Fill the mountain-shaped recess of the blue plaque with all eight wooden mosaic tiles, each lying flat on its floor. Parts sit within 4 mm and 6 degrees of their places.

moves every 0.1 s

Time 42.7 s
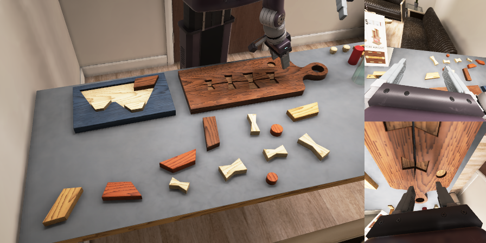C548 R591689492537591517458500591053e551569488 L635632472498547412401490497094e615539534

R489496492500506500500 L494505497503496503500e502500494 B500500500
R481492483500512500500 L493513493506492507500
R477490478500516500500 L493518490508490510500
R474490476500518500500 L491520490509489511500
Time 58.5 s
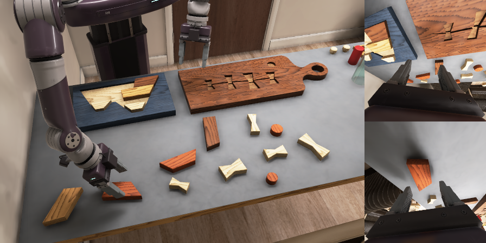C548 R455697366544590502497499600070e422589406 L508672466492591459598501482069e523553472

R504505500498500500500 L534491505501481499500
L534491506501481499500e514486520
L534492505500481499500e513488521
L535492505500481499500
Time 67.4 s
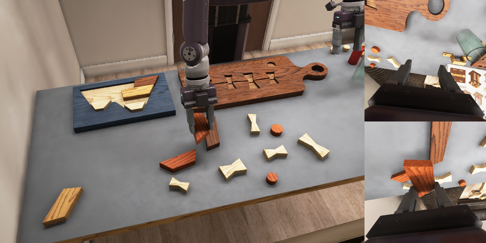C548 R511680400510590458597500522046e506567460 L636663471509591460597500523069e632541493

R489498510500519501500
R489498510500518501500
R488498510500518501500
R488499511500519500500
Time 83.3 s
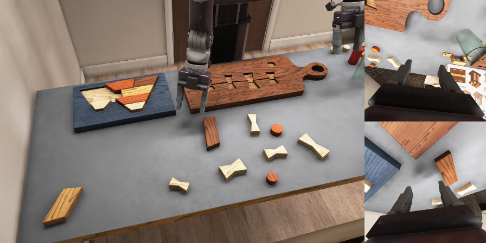C548 R505689428489592462597501475067e510568467 L636663471509591460597500523069e632541493

R532504487501482499500
R531506486501482499500
R529509485500483499500
R520516486500488499500
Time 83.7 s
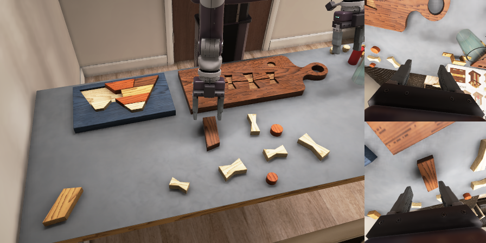C548 R517691423498592462600501498067e516572465 L636663471509591460597500523069e632541494

R510521488500494499500
R504514493e501516498
R501505498e500507502 Le501500499
hold
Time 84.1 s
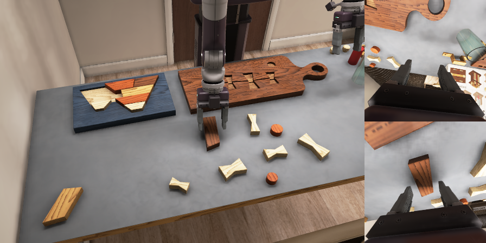C548 R521698418502593462600500506067e516579463 L636663471509591460597500523069e632541494

hold
R500499500
hold
hold
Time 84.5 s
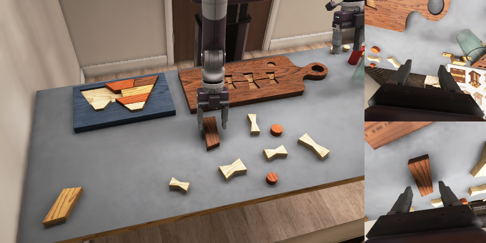C548 R521698418502593462600500506067e516579463 L636663471509591460597500523069e632541493

hold
R499506498500499500492
R499512496500499500489
R499509497
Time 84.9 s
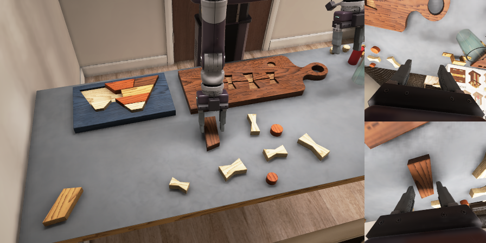C548 R521701417502593462600500507056e516582462 L636663472509591460597500523069e632541493

R500503499
hold
hold
R499499501500500500460
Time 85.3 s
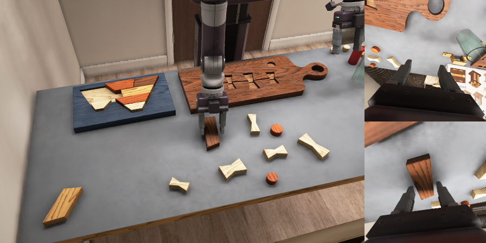C548 R521702417503593462600500507056e516583462 L636663471509591460597500523069e632541493

R499500501500500500460
R500500501500500500490
R500500501500500500490
R500500501500500500490
hold
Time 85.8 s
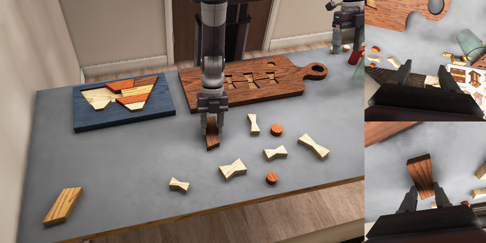C548 R521702417502593462600500506042e516583462 L636663471509591460597500523069e632541493

hold
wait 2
R500483501
R497468502500501500500
R482467507500507500500
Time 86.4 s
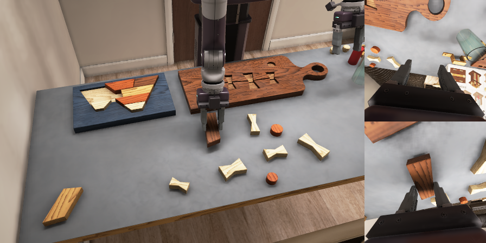C548 R520695417502593462600500506042e516577463 L636663471509591460597500523069e632541493

R467474514500514500500
R459482516500517500500
R456489517500518500500
R455492518500519501500
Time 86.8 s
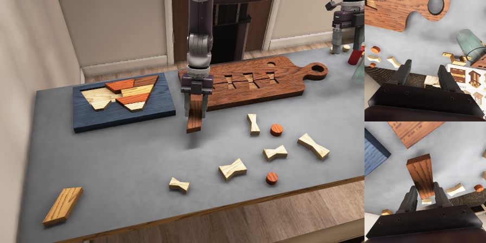C548 R507687422496592462599499487042e508568467 L636663472509591460597500523069e632541493

R455493518500519501500
R456494518500519501500
R456495519500519500500
R456495519500519500500
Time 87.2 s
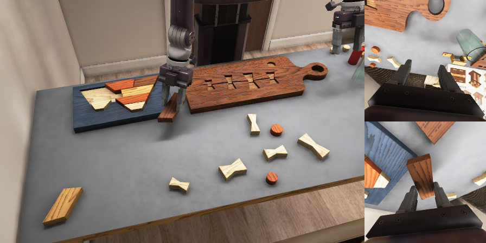C548 R485685430485593465590499457042e498565470 L636663471509591460597500523069e632541493

R457496519501519501500
R456497519501519501500
R456498519500519501500
R457498520500519501500
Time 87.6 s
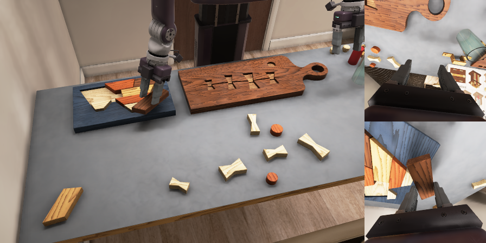C548 R469684437477593471577499436042e488563472 L636663471509591460597500523069e632541493

R457498520500519501500
R457499520500519501500
R457500519500518501500
R457501520500518501500
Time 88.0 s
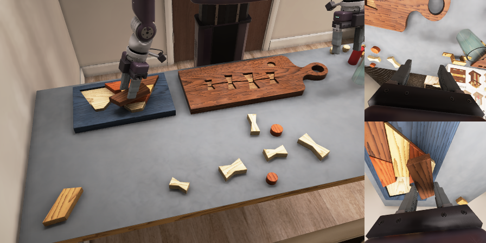C548 R448684445469593479554499416042e477564474 L636663471509591460597500523069e632541493

R458502520500519501500
R459504519500519501500
R462506518500517501500
R470510515500513501500
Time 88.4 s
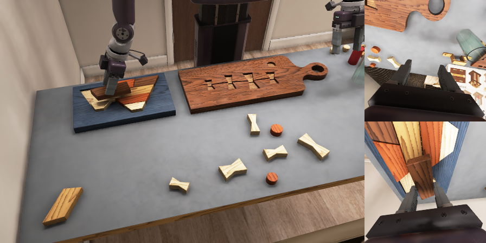C548 R430686453465593488530499404042e466567475 L636663471509591460597500523069e632541493

R479512511500509500500
R489507506500506500500
R496501503
hold
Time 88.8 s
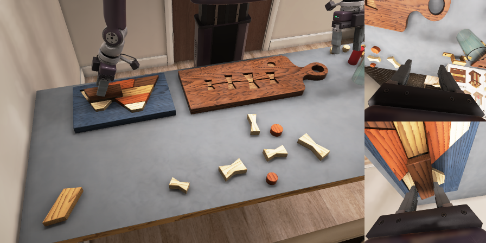C548 R424690455464593491521499402042e461570475 L636663471509591460597500523069e632541493

hold
hold
hold
hold
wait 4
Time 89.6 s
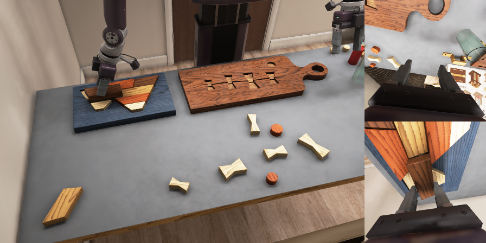C548 R424690456464593491521499402042e461570475 L636663471509591460597500523069e632541493

R500499500500499501500
hold
R500502500500499500500
R501505500
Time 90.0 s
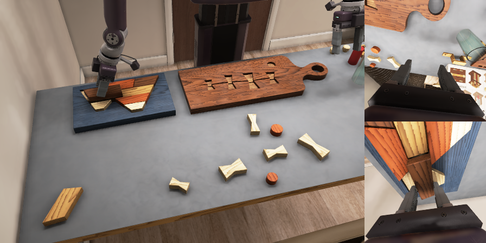C548 R424691455463593491522499402042e461571475 L636663471509591460597500523069e632541493

R501507501
R500508501
R500509501
R501508501
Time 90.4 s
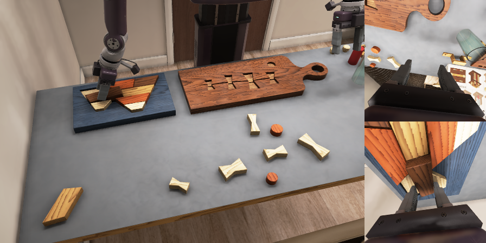C548 R424695455463593491522500402042e461575474 L636663471509591460597500523069e632541493

R502504501500499500500
R501501500
R501500500500499500500
R500499500500499500510
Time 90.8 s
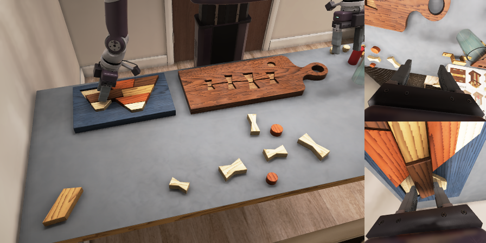C548 R424696455463592491524500403043e461577474 L636663471509591460597500523069e632541493

R500499500500500500507
hold
hold
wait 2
R502484499500499500500
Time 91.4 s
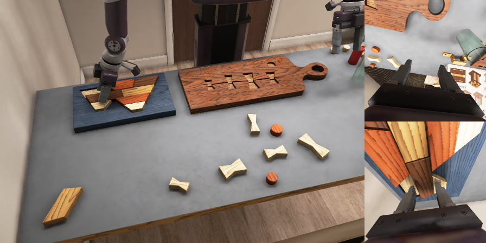C548 R424696455463592491523500403049e461577474 L636663471509591460597500523069e632541493

R506471494500497500500
R517473481500491500500
R528483468500485501500
R532491461500483501500
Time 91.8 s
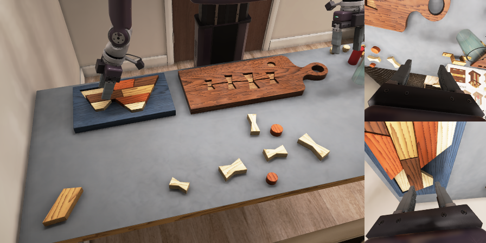C548 R431686446464592486536500407049e467567471 L636663472510591460597500523069e632541493

R533496459499483500500
R533498458499482500500
R532499459499482501500
R534500459499481501500
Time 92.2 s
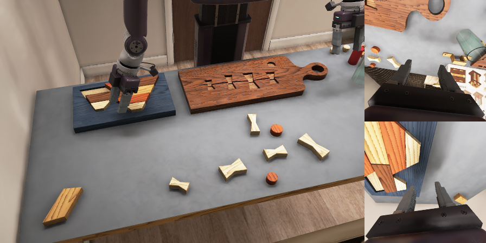C548 R445686428467592477559501419049e476567462 L636663471510591460597500523069e632541493

R534500459499482500500
R533501460499482500500
R531501463498483500500
R519500477499490500500
